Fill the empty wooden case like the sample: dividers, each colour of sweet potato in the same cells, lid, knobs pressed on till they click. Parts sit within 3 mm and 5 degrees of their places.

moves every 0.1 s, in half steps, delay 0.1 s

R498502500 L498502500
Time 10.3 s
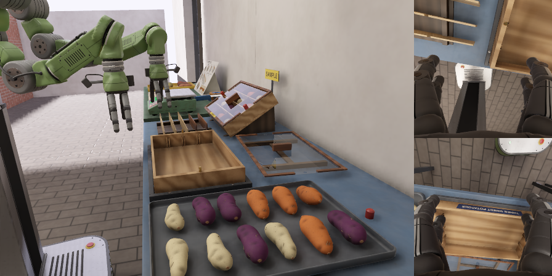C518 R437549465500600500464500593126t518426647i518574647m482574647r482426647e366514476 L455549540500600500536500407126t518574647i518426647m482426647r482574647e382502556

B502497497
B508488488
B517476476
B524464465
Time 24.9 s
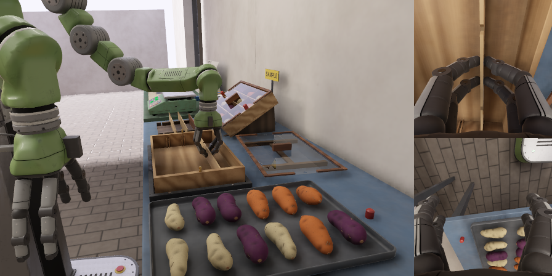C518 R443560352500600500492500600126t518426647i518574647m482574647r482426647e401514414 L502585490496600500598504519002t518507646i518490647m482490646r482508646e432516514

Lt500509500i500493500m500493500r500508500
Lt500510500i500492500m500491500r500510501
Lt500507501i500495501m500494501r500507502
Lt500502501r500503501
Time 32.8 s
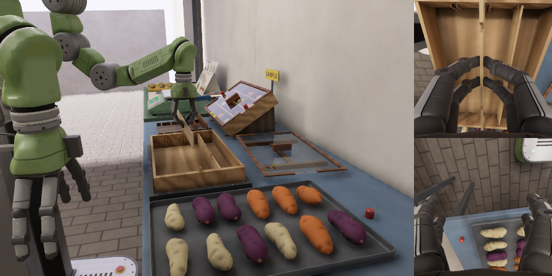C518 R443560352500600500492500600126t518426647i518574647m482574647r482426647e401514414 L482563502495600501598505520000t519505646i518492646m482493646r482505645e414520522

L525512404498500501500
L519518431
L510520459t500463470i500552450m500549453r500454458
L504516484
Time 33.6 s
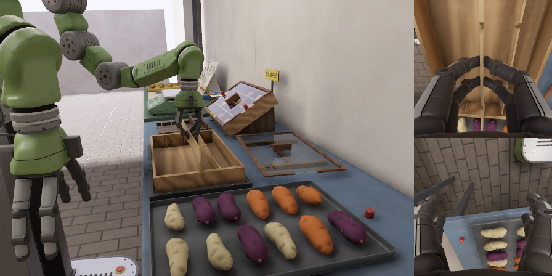C518 R443560352500600500492500600126t518426647i518574647m482574647r482426647e401513414 L487567486495600500598505520000t519505646i518492646m482493646r482505645e420519515

hold
hold
hold
L499500503
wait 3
L498504501
L497508503504502499500
L497510503506502498500
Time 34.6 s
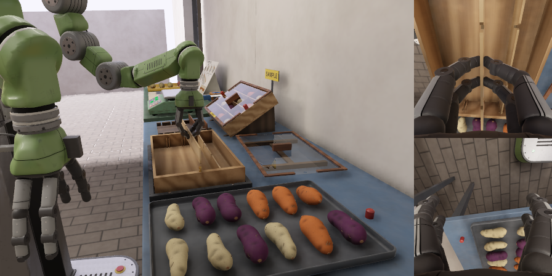C518 R443560352500600500492500600126t518426647i518574647m482574647r482426647e401513414 L487567486495600500598505520000t519505646i518492646m482493646r482505645e420519515

L497512503504502499500
L499512502
L499514502
L498514501
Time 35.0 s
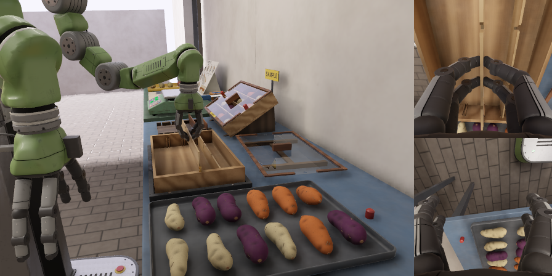C518 R443560352500600500492500600126t518426647i518574647m482574647r482426647e401513414 L487569487495600503598504519000t519505646i518492646m482493646r482505645e420520515

L498512501
L499508498
L499506496
L499506496
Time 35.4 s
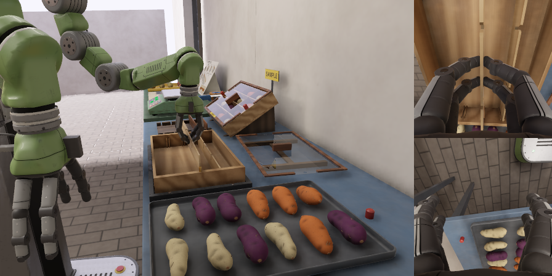C518 R443560352500600500492500600126t518426647i518574647m482574647r482426647e401513414 L487572486495600503598504519000t519505646i518492646m482493646r482505645e420520515

L498510501498500499500
L499512502495500497500
L499512502496500499500
L499512502
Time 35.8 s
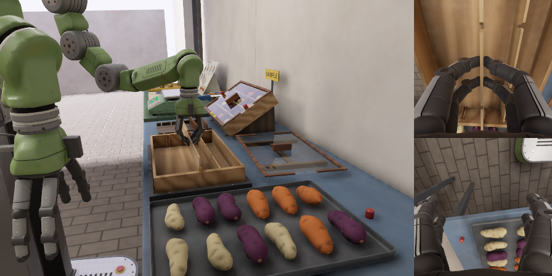C518 R443560352500600500492500600126t518426647i518574647m482574647r482426647e401513414 L487573486496600501598504519000t519505646i518492646m482493646r482505645e419521515

L497514503
L499514502
L498512501
L498512501
